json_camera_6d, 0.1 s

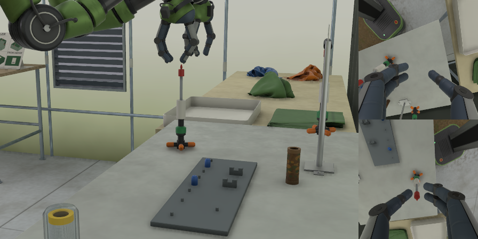R -9 -163 1266, -4 97 23, -95 -11 30, 22, tips 0 -20 145, 12 19 147, -12 19 147. L 63 -209 1478, -2 98 18, 65 -12 75, 40, tips 0 29 145, 12 -28 146, -12 -27 147. Base. Camera 380, 1 -97 -22
{"right": {"position": [-0.009, -0.163, 1.266], "rotation": [-0.319, 0.210, -0.924, -0.947, -0.108, 0.302], "gripper": 0.022, "thumb": [0.000, -0.020, 0.145], "index": [0.012, 0.019, 0.147], "middle": [-0.012, 0.019, 0.147]}, "left": {"position": [0.063, -0.209, 1.478], "rotation": [-0.757, -0.134, 0.639, 0.653, -0.123, 0.747], "gripper": 0.040, "thumb": [0.000, 0.029, 0.145], "index": [0.012, -0.028, 0.146], "middle": [-0.012, -0.027, 0.147]}, "base": [0.000, 0.000, 0.000]}

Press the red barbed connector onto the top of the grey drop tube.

{"right": {"position": [-0.024, -0.153, 1.218], "rotation": [-0.319, 0.208, -0.925, -0.947, -0.110, 0.302], "gripper": 0.022, "thumb": [0.000, -0.020, 0.145], "index": [0.012, 0.019, 0.147], "middle": [-0.012, 0.019, 0.147]}, "left": {"position": [0.063, -0.209, 1.477], "rotation": [-0.757, -0.134, 0.639, 0.653, -0.124, 0.747], "gripper": 0.040, "thumb": [0.000, 0.029, 0.145], "index": [0.012, -0.028, 0.146], "middle": [-0.012, -0.028, 0.147]}, "base": [0.000, 0.000, 0.000]}
